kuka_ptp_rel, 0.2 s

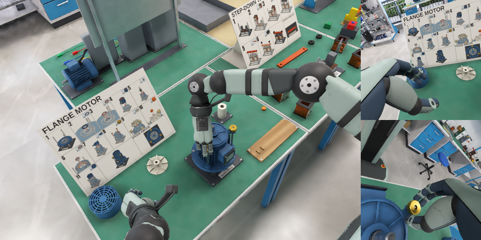R joints 110 0 33 51 -1 -83 -120, 533 -21 187, 1 0 -100, -76 65 -1, 27, tips 13 20 105, 20 59 106, 5 59 105, -8 34 55. L joints 126 65 59 128 54 24 3, 503 226 228, 22 -46 -86, -90 -43 0, 38, tips 13 -14 104, 20 -65 106, 5 -65 106, -8 -34 56. Torso joints 748. Base. Camera 179 297 902, 53 -35 -77, -64 -76 -10

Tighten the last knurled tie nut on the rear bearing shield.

R: PTP_REL {A1 -0.97, A2 -1.33, A3 -1.13, A4 -2.70, A5 -1.74, A6 -3.29, A7 -1.86}
R: GRIP(18.0)
R: SET_thumb({thumb_x 0.1, thumb_y 3.0, thumb_z 0.0})
R: SET_middle({middle_x 0.0, middle_y -2.8, middle_z 0.0})
L: PTP_REL {A1 0.06, A2 -0.21, A3 0.04, A4 0.15, A5 0.18, A6 0.10, A7 0.35}
L: GRIP(38.2)
